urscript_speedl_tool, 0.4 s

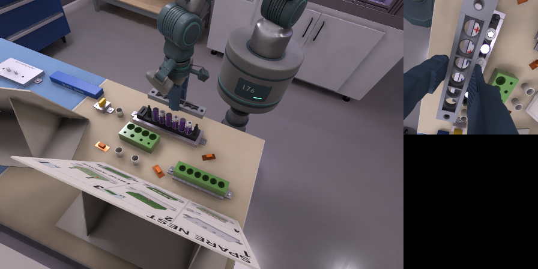R -13 491 482, 0 100 0, -36 0 -93, 33. Base. Camera 605, 11 79 61, 99 -14 0

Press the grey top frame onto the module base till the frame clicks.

speedl(in_tool([0.000, 0.066, 0.037, 0.00, 0.00, 0.00]), a=5)
rq_move(187)
set_base([0.000, 0.000, 0.000])
